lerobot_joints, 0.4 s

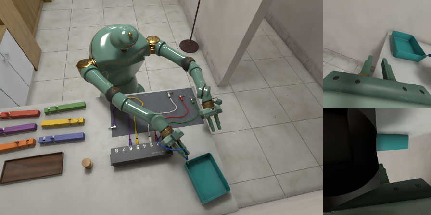R joints 131 -4 -111 27 60 -26 -120, 973 -42 95, 97 16 -20, -19 97 -16, 13. L joints 123 23 -75 52 71 -50 39, 944 193 75, 88 -17 -44, -18 -98 0, 28. Torso joints 13. Camera 1132 -347 970, -43 33 -84, 54 84 6
{"right_j1.pos": 130.6, "right_j2.pos": -4.1, "right_j3.pos": -111.0, "right_j4.pos": 26.9, "right_j5.pos": 60.2, "right_j6.pos": -25.8, "right_j7.pos": -120.5, "right_grip.pos": 11, "left_j1.pos": 122.9, "left_j2.pos": 22.6, "left_j3.pos": -75.2, "left_j4.pos": 51.6, "left_j5.pos": 71.5, "left_j6.pos": -50.3, "left_j7.pos": 39.0, "left_grip.pos": 25, "t1.pos": 12.7}

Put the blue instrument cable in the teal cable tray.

{"right_j1.pos": 136.9, "right_j2.pos": 4.5, "right_j3.pos": -112.4, "right_j4.pos": 48.4, "right_j5.pos": 59.3, "right_j6.pos": -36.8, "right_j7.pos": -108.5, "right_grip.pos": 0, "left_j1.pos": 122.8, "left_j2.pos": 22.5, "left_j3.pos": -75.2, "left_j4.pos": 51.6, "left_j5.pos": 71.4, "left_j6.pos": -50.3, "left_j7.pos": 39.0, "left_grip.pos": 25, "t1.pos": 13.0}
